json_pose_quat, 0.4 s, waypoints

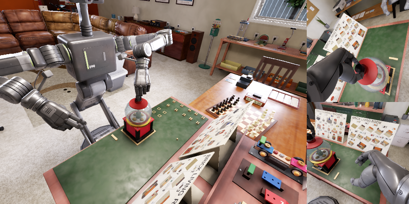R 414 -291 241, -4 54 -84, 100 9 0, 49, tips 15 15 125, 24 79 126, 6 79 126, -10 40 66, -22 39 59. L 472 -9 267, 0 1 -100, -73 68 1, 13, tips 15 -27 124, 15 -66 125, 7 -44 63, -10 -42 57, -22 -41 51. Base. Camera 918 -409 680, -53 61 -59, 72 69 7
{"right": {"position": [0.414, -0.291, 0.241], "rotation": [0.207, -0.648, -0.707, -0.192], "gripper": 0.049, "thumb": [0.015, 0.015, 0.125], "index": [0.024, 0.079, 0.126], "middle": [0.006, 0.079, 0.126], "ring": [-0.010, 0.040, 0.066], "little": [-0.022, 0.039, 0.059]}, "left": {"position": [0.472, -0.009, 0.267], "rotation": [0.001, -0.400, 0.916, 0.003], "gripper": 0.013, "thumb": [0.015, -0.027, 0.124], "index": [0.015, -0.066, 0.125], "middle": [0.007, -0.044, 0.063], "ring": [-0.010, -0.042, 0.057], "little": [-0.022, -0.041, 0.051]}, "base": [0.000, 0.000, 0.000]}

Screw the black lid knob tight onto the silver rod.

{"right": {"position": [0.413, -0.292, 0.241], "ring": [-0.010, 0.041, 0.066]}, "left": {"rotation": [-0.001, -0.046, 0.999, 0.000], "gripper": 0.000, "thumb": [0.015, -0.036, 0.122], "index": [0.016, -0.056, 0.123], "middle": [0.007, -0.045, 0.063], "ring": [-0.010, -0.043, 0.056], "little": [-0.021, -0.041, 0.051]}}
